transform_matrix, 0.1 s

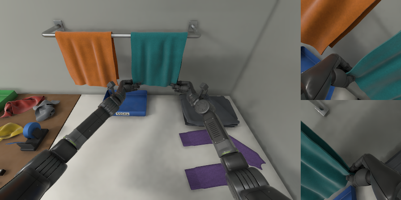R 698 -126 1003, 50 86 -9, 86 -50 0, 0, tips 15 40 125, 22 52 126, 4 50 125, -12 47 121, -28 49 109. L 702 66 1008, 49 -86 -9, -87 -50 0, 0, tips 13 -39 124, 21 -52 126, 3 -49 125, -13 -47 121, -28 -49 109. Base. Head 0 42. Camera 80 0 1452, 74 0 -68, 0 -100 0
right matrix: 0.047 0.864 0.502 0.698 0.075 -0.504 0.861 -0.126 0.996 -0.002 -0.089 1.003; gripper: 0.000; thumb: 0.015 0.040 0.125; index: 0.022 0.052 0.126; middle: 0.004 0.050 0.125; ring: -0.012 0.047 0.121; little: -0.028 0.049 0.109
left matrix: 0.042 -0.869 0.494 0.702 -0.079 -0.496 -0.865 0.066 0.996 -0.002 -0.089 1.008; gripper: 0.000; thumb: 0.013 -0.039 0.124; index: 0.021 -0.052 0.126; middle: 0.003 -0.049 0.125; ring: -0.013 -0.047 0.121; little: -0.028 -0.049 0.109
base: 0.000 0.000 0.000
head: 0.000 0.732

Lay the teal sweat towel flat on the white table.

right matrix: 0.047 0.864 0.502 0.693 0.075 -0.504 0.861 -0.126 0.996 -0.003 -0.089 1.005; thumb: 0.019 0.077 0.105; index: 0.018 0.029 0.115; middle: 0.005 0.041 0.119; little: -0.028 0.050 0.109
left matrix: 0.052 -0.869 0.493 0.698 -0.079 -0.496 -0.865 0.067 0.996 0.006 -0.094 1.009; thumb: 0.019 -0.075 0.106; index: 0.019 -0.029 0.115; middle: 0.005 -0.040 0.120; little: -0.027 -0.049 0.109
head: -0.001 0.733
